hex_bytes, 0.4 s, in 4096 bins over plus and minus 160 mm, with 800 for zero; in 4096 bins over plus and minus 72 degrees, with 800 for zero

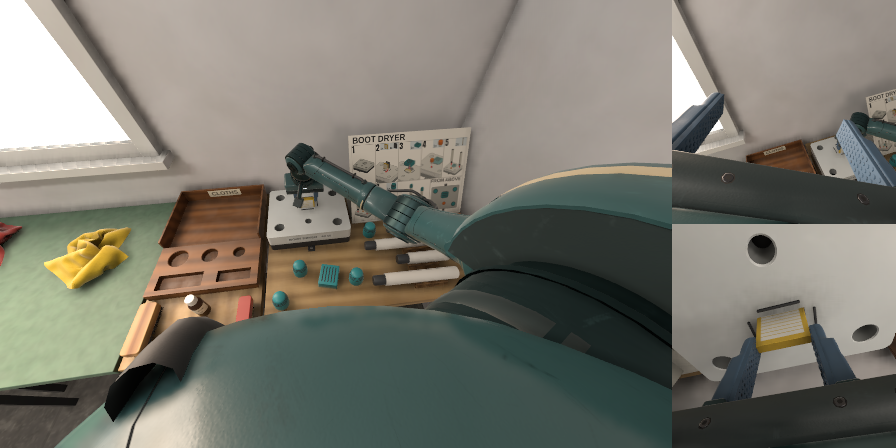R -99 526 549, -6 95 32, -99 -1 -13, 49. L -330 0 183, 6 18 98, 92 38 -13, 110. Base. Head -32 50. Camera 1418, 0 77 64, 100 0 0

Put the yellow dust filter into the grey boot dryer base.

8257FE877800800800996800800800800800800000800800800800800
